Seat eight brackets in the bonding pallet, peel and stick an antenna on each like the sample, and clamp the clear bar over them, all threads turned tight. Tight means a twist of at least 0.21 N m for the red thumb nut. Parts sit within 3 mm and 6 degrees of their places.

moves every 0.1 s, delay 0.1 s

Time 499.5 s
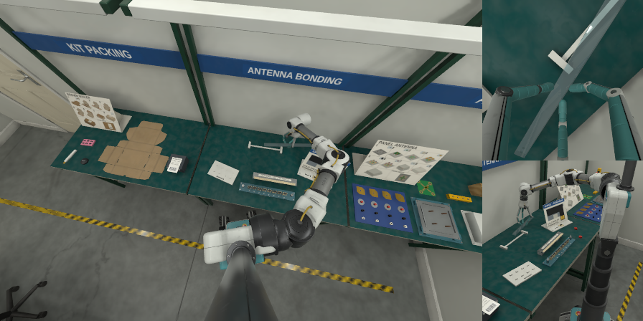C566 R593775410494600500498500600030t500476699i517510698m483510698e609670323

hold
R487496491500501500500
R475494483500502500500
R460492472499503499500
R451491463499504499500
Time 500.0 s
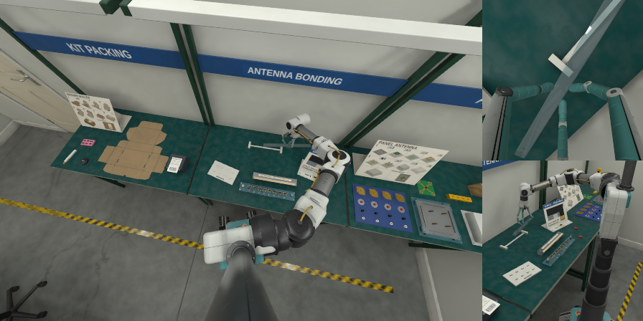C566 R591775408494600500498500600030t500476699i517510699m483510698e610670321

R446491457499505499500
R446491452499506499500e515494486
R449490447499506499500e515494486
R453490444499506499500e515494485
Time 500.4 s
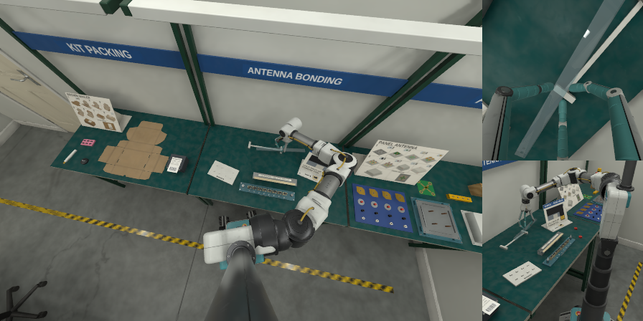C566 R576773396495600500503500600030t500476699i517510699m483510698e616668317

R457490440499506499500e515496484
R461490437499506499500e515498483
R466490435499506499500e515499482
R471491433499506499500e516497481
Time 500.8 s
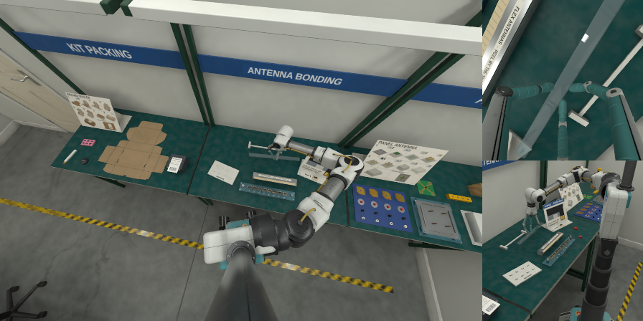C566 R562770379497600500510501600030t500476699i517510699m483510698e620667313

R477491431499505499500
R482491432499505499500
R486492439499504499500
R490493450499504499500
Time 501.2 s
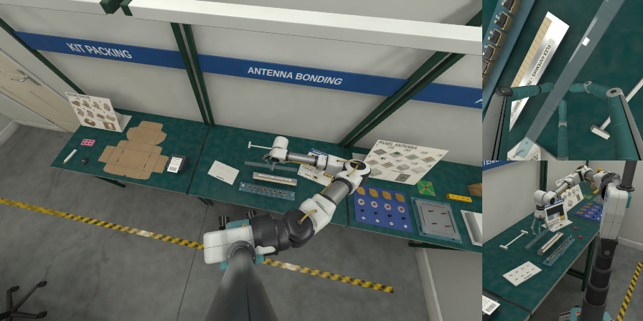C566 R554768358498600499516501599030t500476699i517510699m483510698e625666307

R494495467
hold
hold
hold
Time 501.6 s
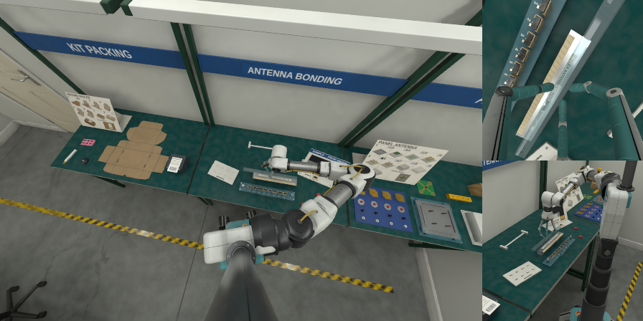C566 R552766346499600499519501598030t500476699i517510699m483510698e628666303

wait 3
R499499499
hold
R499500499
hold
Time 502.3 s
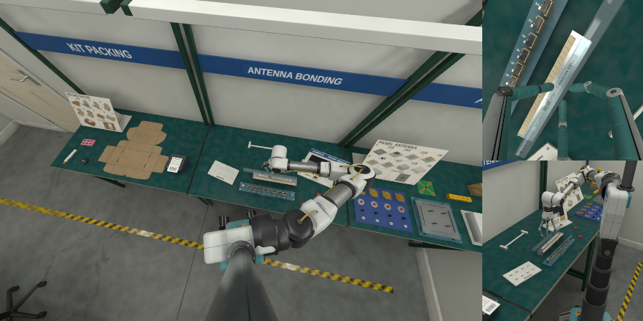C566 R552766346499600499519502598030t500476699i517510699m483510698e628666303

hold
Rt500509498m500494500
hold
hold
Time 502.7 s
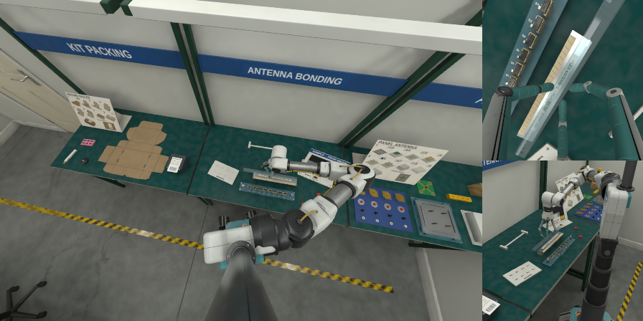C566 R552766346499600499519502598030t500475699i517510699m483510699e628666303

B496501500
R499498499 B484505500
B469510500
B457515501
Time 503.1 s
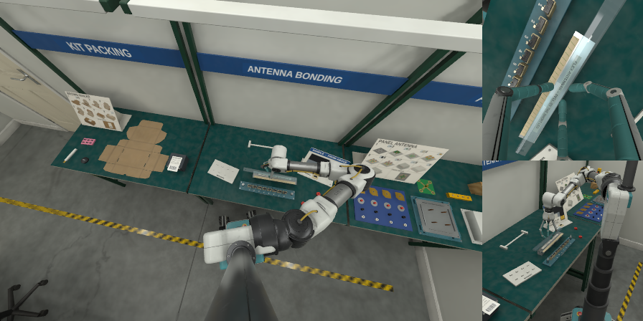C566 R551767344499600498519502598030t500475699i517510699m483510699e627666302

B453516501
B456515500
B468511500
B484505500
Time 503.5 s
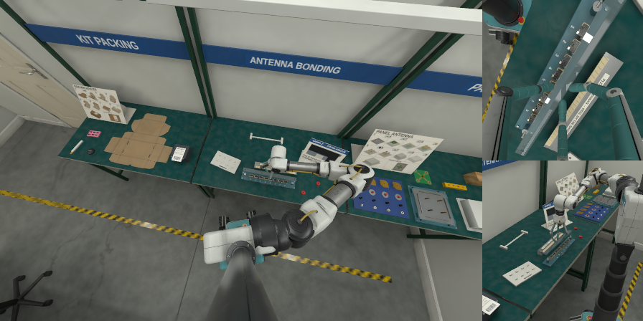C565 R552766346499600499519501598030t500475699i517510699m483510699e628666306

hold
hold
hold
hold
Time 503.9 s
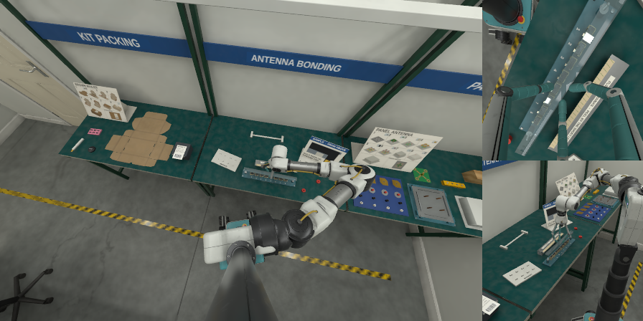C566 R553767346499600498519502598030t500475699i517510699m483510699e629666302

hold
hold
hold
hold
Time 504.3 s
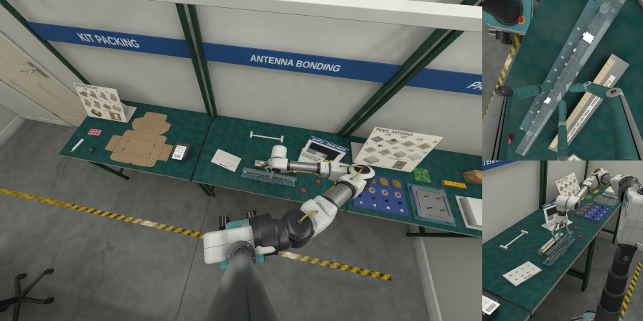C566 R552766346499600499519502598030t500475699i517510699m483510699e628666303

hold
hold
R500507499
R500514498500499500500
R500514498
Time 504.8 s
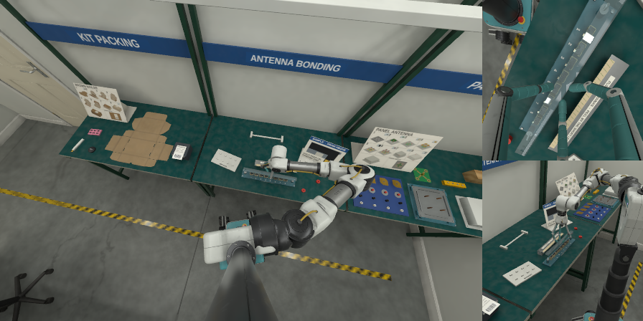C566 R552767346499600499519502598030t500475699i517510699m483510699e628666303

R500509498
hold
hold
hold
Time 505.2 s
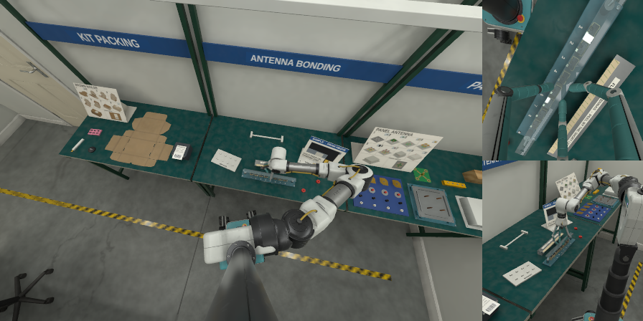C566 R552771345499600498518502598030t500475699i517510699m483510699e628668303

hold
R499501500
R499503500501500500500
R499504500
R499505500
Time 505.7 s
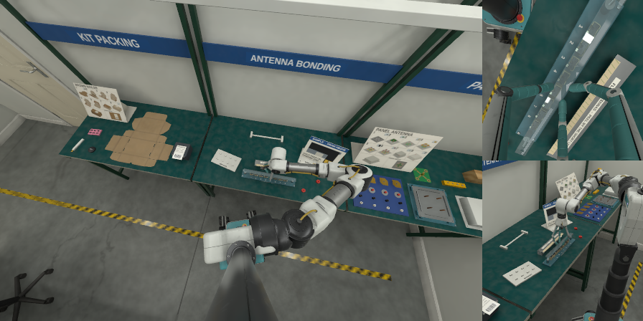C566 R552772346499600499518501598030t500475699i517510699m483510699e628668303

R499505499
R499507499
R499508499
R499509499
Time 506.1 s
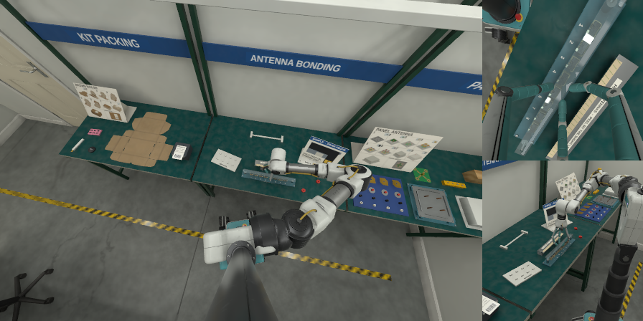C566 R552774346499600499518501598030t500475699i517510699m483510699e627669304

R499508499
R499507499
hold
hold
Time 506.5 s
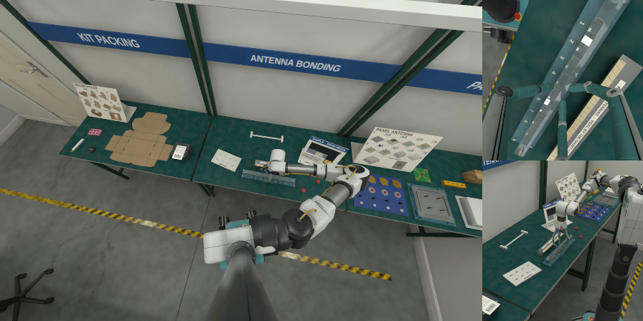C566 R552777346499600499518501598030t500475699i517510699m483510699e627670304

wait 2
Rt500505499i499497499m500497499
R499499499t500499500i500499500m500499500
Ri501500500m499500500
Rt500499500i502501500m498501500
Rt500499500i503501500m497501500
Rt500498500i503501500m497502500
Rt500496500i503502500m497502500
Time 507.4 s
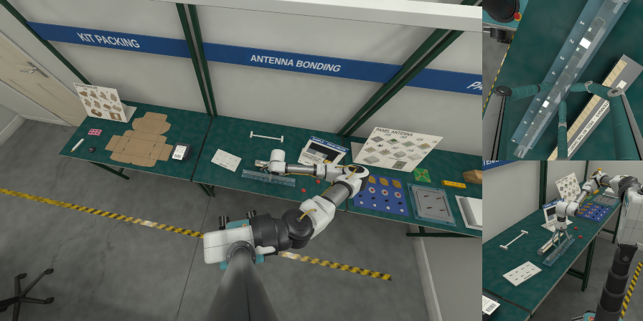C566 R552777346499600499518501598035t500473699i519511699m480511699e626670304

Rt500498500i504503500m495503500
Ri504502501
Rt500501500i503502501m497502501
R503493498500498499500i500500501m500500501
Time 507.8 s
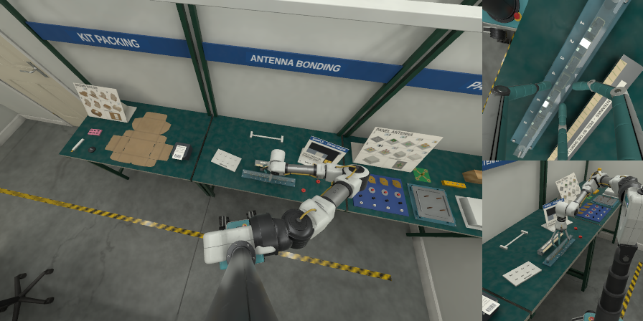C566 R552777346499600499518501598044t500470699i524514699m476514699e626671304

R511483497500494499500t500507498i491495497m509495498
R526477496500487500500t500502500i499499500m502499500
R545478494500478500500t500505499i494496498m506496498
R561483492500470500500t500499501i504502501m497502501
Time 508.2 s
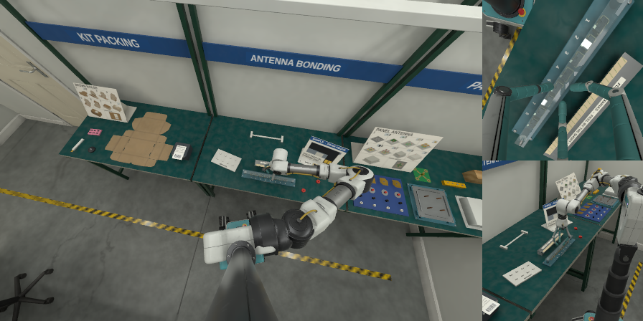C566 R557773345500600499511501599036t500474699i520512699m480512699e629668302

R570487491501465500500
R573490490501463500500
R575493490501462500500
R575495490500462500500
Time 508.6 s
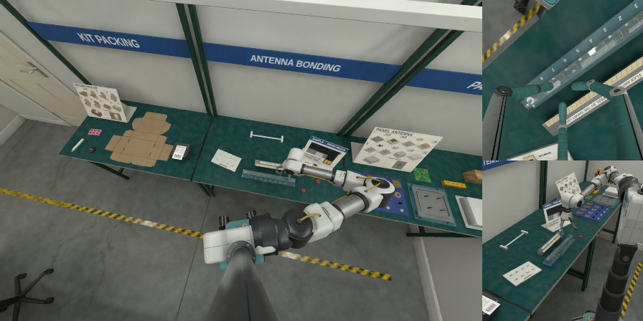C566 R578769343499600500475500597039t500474699i522513699m478513699e637661286

R575497490500462499500
R575498490500461499500
R575500490501461499500
R575503490501461500500e506489466
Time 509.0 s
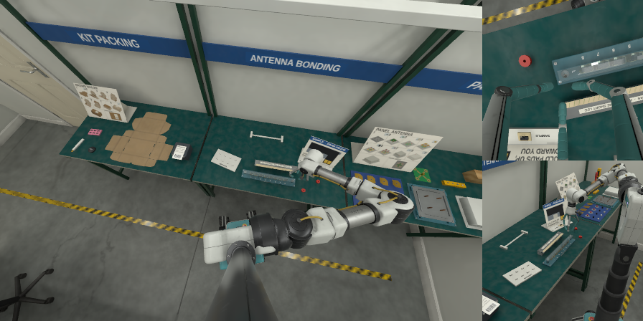C565 R601769341499600499438500579039t500474699i523513699m478513699e642655271

R575506490501462499500e504492472
R574509490500462499500e503496479
R573511490500463499500e502497486
R566514491500466499500e501499492
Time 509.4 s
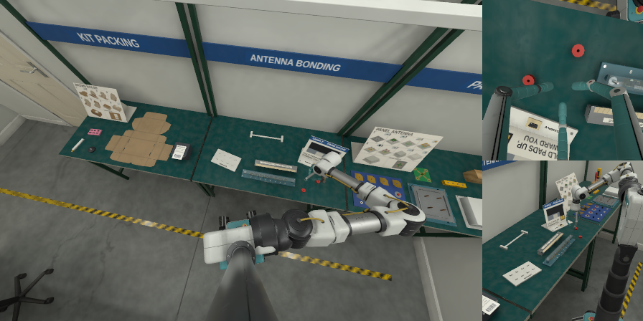C565 R625770338499600500412500547039t500474699i523513699m478513699e643652261

R553517493501473499500
R535516495501481499500
R518510497
R507504498
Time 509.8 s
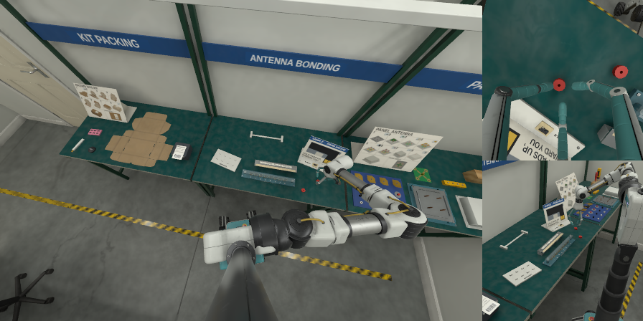C565 R641776336500600500402500521039t500474699i523513699m478513699e643652259

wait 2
R499499499
hold
R499504499
R499514499499500500500
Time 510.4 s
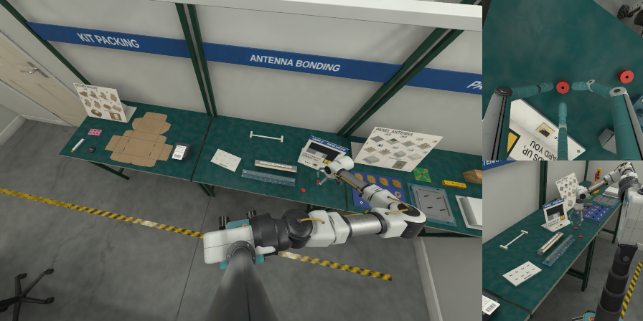C565 R642777336500600500402500519039t500474699i523513699m478513699e643652259

R498520499
R498522499
R499517499
hold
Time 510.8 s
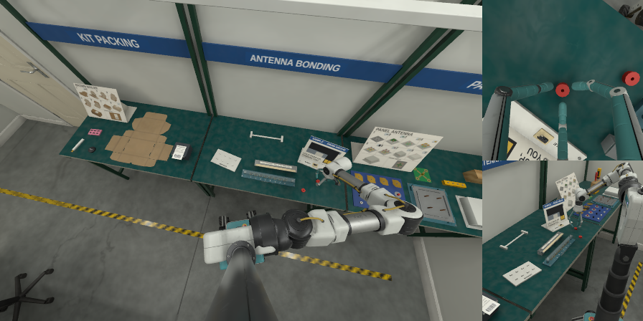C565 R642782336500600499402500519039t500474699i523513699m478513699e643653262

hold
hold
Rt500505500i496498500m504497500
Rt500510500i492495500m508495500
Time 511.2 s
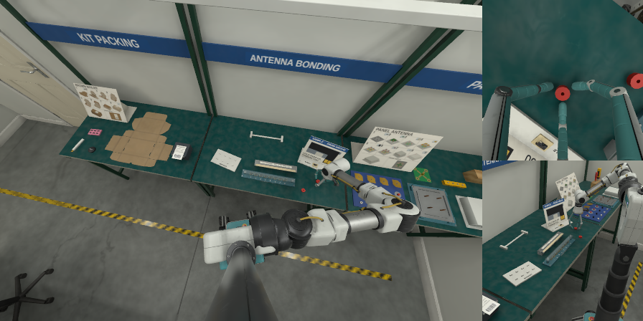C565 R642785336500600499402500519039t500474699i523513699m478513699e643654264

Rt500503499i496498499m504497499
Rt500501500i500500501m501500500
Rt500503500i497498500
Ri496498499m504498499
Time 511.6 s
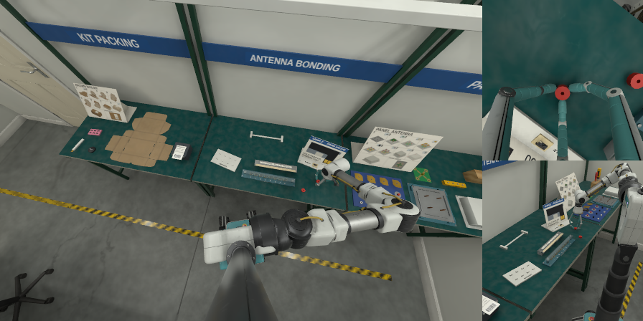C565 R642785336500600499402500519027t500479699i518510699m483510699e643654264

Rt500507498i491495497m510494497
hold
Rt500504498i495496498m506497498
Rm505497499
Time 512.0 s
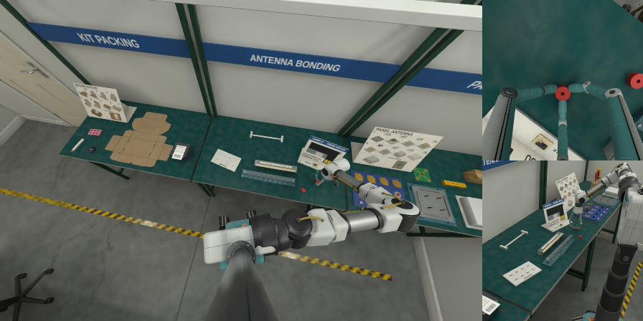C565 R642785336500600499402500519023t500483699i516509699m485509699e643654264

R499497499
R499496499
R499492499
R499488499
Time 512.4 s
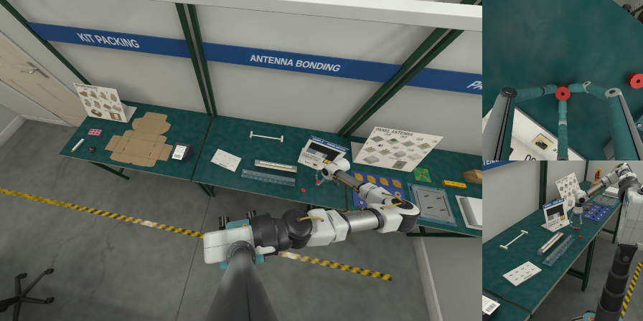C565 R642785336500600499402500519023t500482698i516509699m484509699e643654264

R499483499
R499479498
R499480498
hold
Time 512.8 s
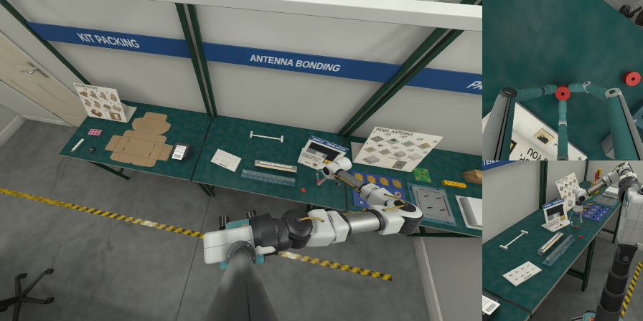C565 R642781336500600500402500519023t500482698i516509699m484509699e643653262

R499492499
hold
hold
hold
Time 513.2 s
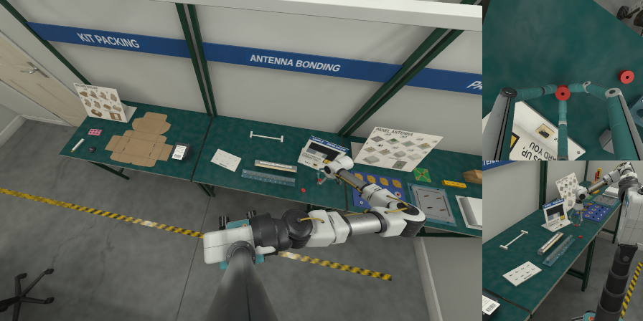C565 R642777336500600499402500518023t500482698i516509699m484509699e643652260

hold
R486496499500489500500
R473493499500478500500
R459490498500467500500
R453488498501461500500m506496498
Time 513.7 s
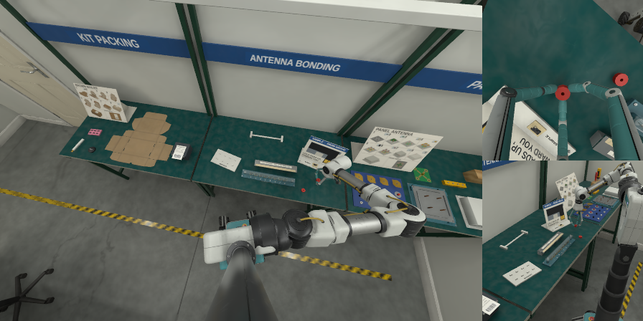C565 R638777336500600499400500506023t500482698i516509699m484509699e643652260

R450487499501458500500
R449487498500457501500
R449487499500457501500
R448487499500457501500
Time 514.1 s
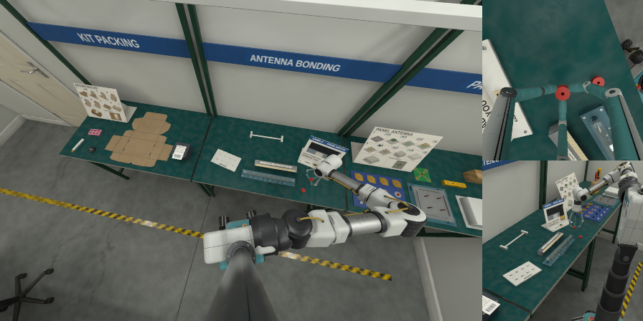C565 R623773336500600500407500462023t500482698i516509699m484509699e643651260

R449488498500458500500
R449487499500458500500
R449488498500458500500
R450489498500459501500
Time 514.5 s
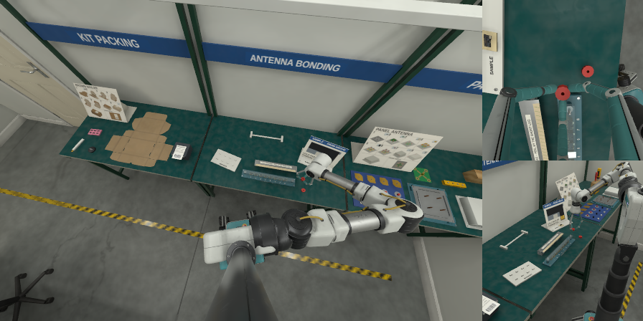C565 R607769336500600500434500425023t500482698i516509699m484509699e643652263

R459497498500466501500
R470505498500475500500
R483507499500486500500
R491505499
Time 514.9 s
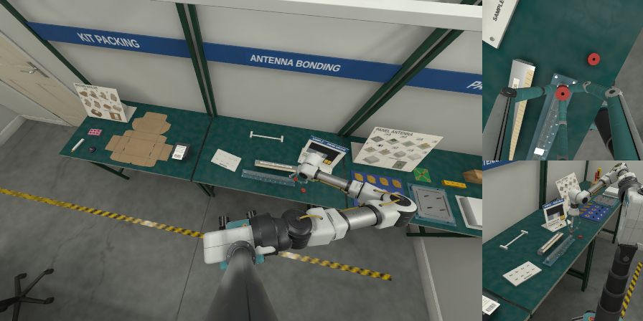C565 R595769336500600500464500407023t500482698i516509699m484509699e643654268

hold
hold
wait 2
R499501499501500500500
R499503499
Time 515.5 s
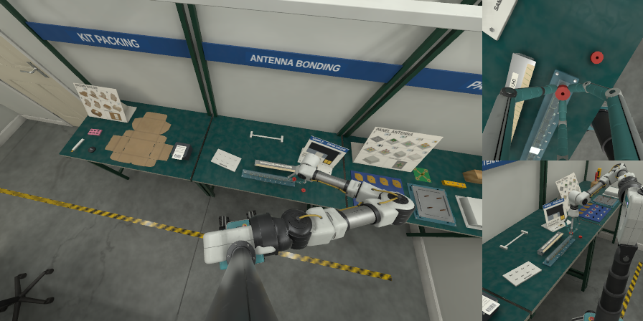C565 R594770336500600500468500405023t500482698i516509699m484509699e642655270

R499504499
R499504499
R499504499i496496499m505496498
R499504499
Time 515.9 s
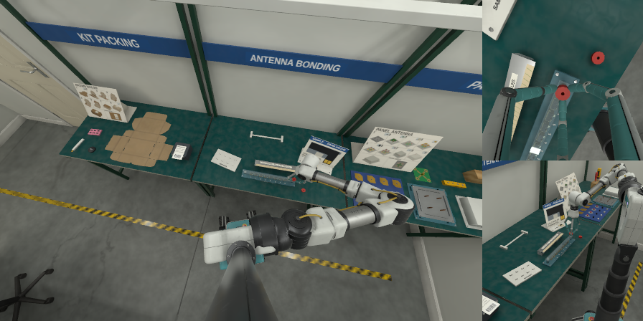C565 R594771336500600500468500405023t500482698i516509699m484509699e642655270

R499503499
hold
hold
hold
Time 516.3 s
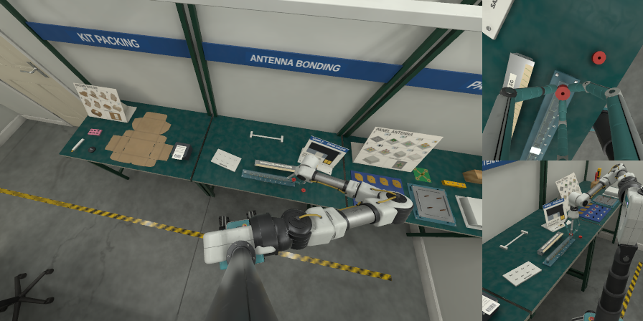C565 R594773336500600500468500405023t500482698i517508699m485509699e642656271

R500499499500521499500
R500499499500543500500
R500499499500562500500
R500499499500570500500
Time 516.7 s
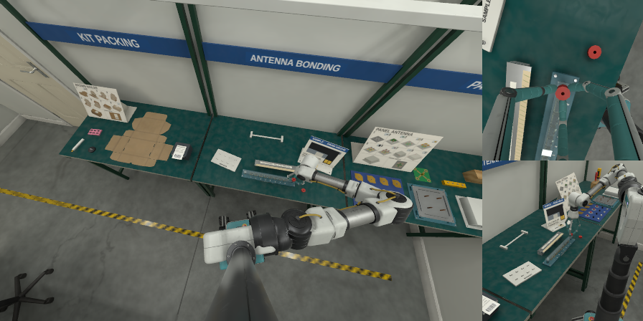C565 R594773336500600500446500416023t500482698i517508699m485509699e642656271

R500499499500573500500
R499499499500573500500
R499499499500573500500i493497498m506494497
R499499498500573500500i494498498m505495498
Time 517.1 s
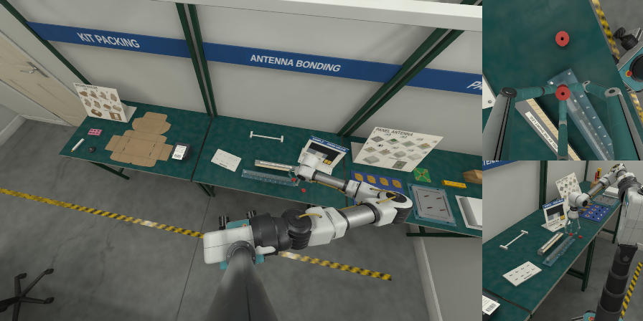C565 R594773336500600500403500478023t500482698i517508699m485509699e642656271

R499499498500574500500m504495498
R499499498500574500500
R499499498500574500500
R499499499500574500500
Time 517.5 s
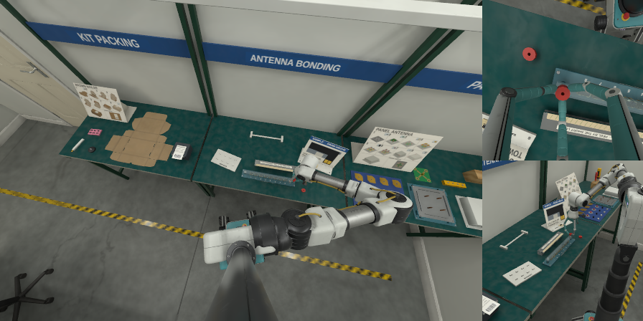C565 R594773336500600500416500554023t500482698i516508699m484509699e642656271

R499499499501574500500
R499499499501574500500
R499499499501573501500
R499499499501573501500
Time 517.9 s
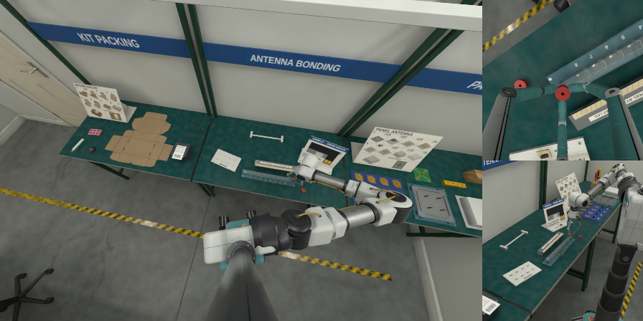C565 R594773336501600500479500598023t500482698i516508699m484508699e642656271

R499499499500573501500
R498499499500574500500
R498499499500574500500
R498499499500574500500
